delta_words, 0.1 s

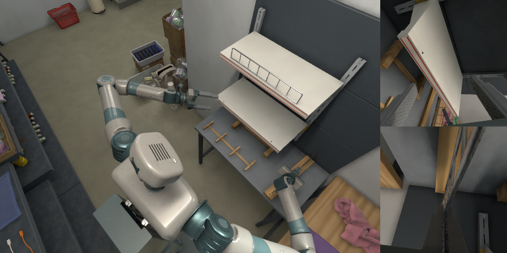R 590 1191 404, 66 58 48, -60 0 80, 4. L 91 968 748, 94 34 9, 34 -94 3, 100. Base. Camera 1343, -4 86 52, 100 4 0

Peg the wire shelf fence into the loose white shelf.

R left 8 up 61 near 6 ccw 3 close 3 L right 0
